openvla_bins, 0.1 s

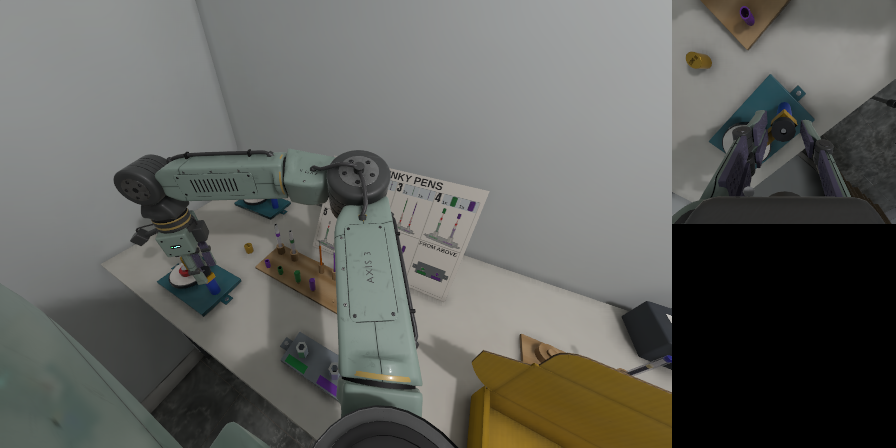R -326 111 549, 0 77 64, 27 62 -74, 42. Base. Camera 1344, 0 -77 -64

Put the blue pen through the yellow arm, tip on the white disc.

128 124 125 128 128 128 90 128 128 128
